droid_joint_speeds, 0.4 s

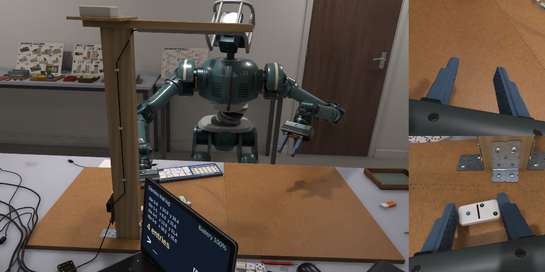R joints 59 35 -61 53 -112 26 -5, 743 -289 38, 80 23 -55, 28 -96 0, 50. L joints 41 59 -37 116 -112 58 5, 523 207 155, 60 -47 -65, -62 -79 0, 44. Torso joints 304. Base. Camera 1676 -83 646, -93 -2 -36, -3 100 3

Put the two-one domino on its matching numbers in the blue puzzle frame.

[-0.02, 0.28, 0.10, 0.29, 0.51, 0.19, -0.53, 0.58, 0.00, 0.00, 0.00, 0.00, 0.00, 0.00, 0.00, 0.60, 0.000, 0.000, 0.000, 0.000]
